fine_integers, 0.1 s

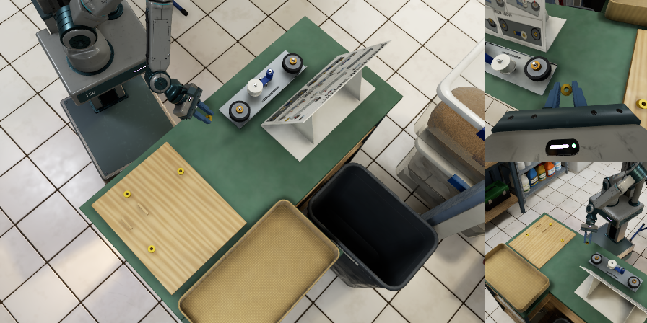R 488 230 95, 55 45 -70, 63 -77 -1, 22. Base. Camera 1082 -72 1486, -27 21 -94, 53 84 4
48823,22989,9537,-25222,-8977,-10488,2188,0,0,0

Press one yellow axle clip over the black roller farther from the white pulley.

47864,28690,9549,-24579,-9985,-10234,135,1,4,-1
